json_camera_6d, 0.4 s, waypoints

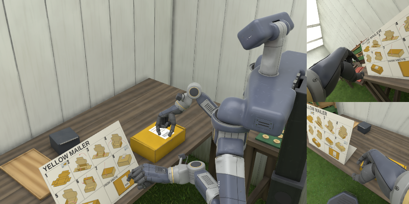R 52 143 1557, -11 99 -1, -89 -10 45, 21, tips 15 22 124, 15 72 125, 6 43 74, -10 40 66, -21 39 60. L -69 306 1287, -71 61 35, 70 62 35, 24, tips 15 -20 124, 15 -75 126, 6 -43 74, -10 -40 66, -22 -39 60. Base. Camera 1904, 0 -87 -50
{"right": {"position": [0.052, 0.143, 1.557], "rotation": [-0.446, -0.060, -0.893, -0.888, -0.097, 0.450], "gripper": 0.021, "thumb": [0.015, 0.022, 0.124], "index": [0.015, 0.072, 0.125], "middle": [0.006, 0.043, 0.074], "ring": [-0.010, 0.040, 0.066], "little": [-0.021, 0.039, 0.060]}, "left": {"position": [-0.069, 0.306, 1.287], "rotation": [0.004, -0.499, 0.867, 0.703, 0.618, 0.352], "gripper": 0.024, "thumb": [0.015, -0.020, 0.124], "index": [0.015, -0.075, 0.126], "middle": [0.006, -0.043, 0.074], "ring": [-0.010, -0.040, 0.066], "little": [-0.022, -0.039, 0.060]}, "base": [0.000, 0.000, 0.000]}

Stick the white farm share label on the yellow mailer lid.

{"right": {"position": [0.055, 0.142, 1.556], "rotation": [-0.433, -0.048, -0.900, -0.895, -0.093, 0.436], "gripper": 0.021, "thumb": [0.015, 0.022, 0.124], "index": [0.016, 0.071, 0.125], "middle": [0.006, 0.043, 0.074], "ring": [-0.010, 0.040, 0.066], "little": [-0.021, 0.039, 0.060]}, "left": {"position": [-0.069, 0.306, 1.287], "rotation": [0.004, -0.499, 0.867, 0.703, 0.618, 0.352], "gripper": 0.025, "thumb": [0.015, -0.019, 0.124], "index": [0.015, -0.075, 0.126], "middle": [0.006, -0.043, 0.074], "ring": [-0.010, -0.040, 0.066], "little": [-0.021, -0.039, 0.059]}, "base": [0.000, 0.000, 0.000]}
